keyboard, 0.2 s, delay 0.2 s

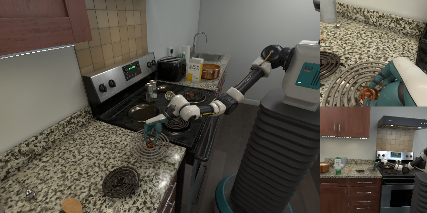R -53 518 595, -20 86 -47, -96 -7 27, 12, tips 14 24 125, 16 60 126, 7 44 66, -9 40 59, -21 40 53. Base. Camera 1494, 0 49 87, 100 1 0

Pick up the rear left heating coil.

> a7 r14 w43 k3 e4 j1 x12 middle 0 1 -1 ring 0 1 -1 little 0 1 0
